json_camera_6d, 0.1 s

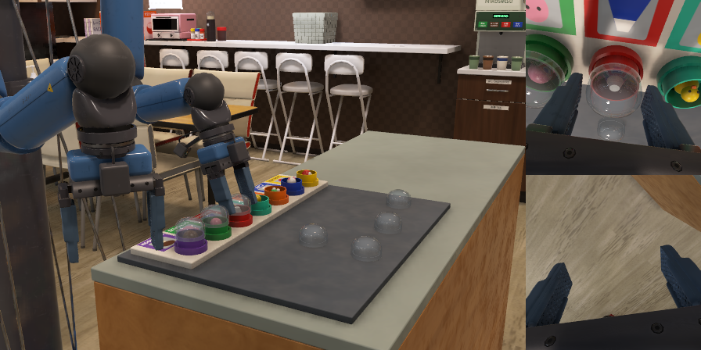R -187 88 753, 0 96 27, 93 -11 36, 94. L -46 55 1143, 29 95 7, 55 -23 80, 63. Base. Camera 1226, -1 -96 -27
{"right": {"position": [-0.187, 0.088, 0.753], "rotation": [-0.377, -0.252, 0.891, 0.926, -0.106, 0.362], "gripper": 0.094}, "left": {"position": [-0.046, 0.055, 1.143], "rotation": [-0.783, 0.196, 0.590, 0.549, -0.227, 0.804], "gripper": 0.063}, "base": [0.000, 0.000, 0.000]}

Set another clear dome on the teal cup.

{"right": {"position": [-0.187, 0.088, 0.753], "rotation": [-0.377, -0.252, 0.891, 0.926, -0.106, 0.362], "gripper": 0.094}, "left": {"position": [-0.045, 0.034, 1.136], "rotation": [-0.783, 0.196, 0.590, 0.549, -0.227, 0.804], "gripper": 0.063}, "base": [0.000, 0.000, 0.000]}
